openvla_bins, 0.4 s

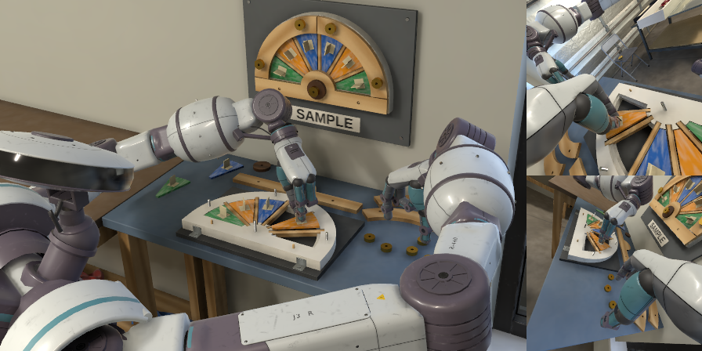R 301 100 1469, 4 87 48, -56 -38 74, 60, tips 21 3 154, 21 113 155, 9 54 93. L 86 85 1610, 14 91 39, -46 -29 84, 0, tips 21 -50 153, 25 -66 155, 9 -56 79. Camera 1755, -5 -88 -48

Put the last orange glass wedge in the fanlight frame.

128 128 128 128 128 128 129 128 128 128 128 128 128 128 128 128 128 133 130 128 128 128 0 128 128 128 128 128 128 128 128 128
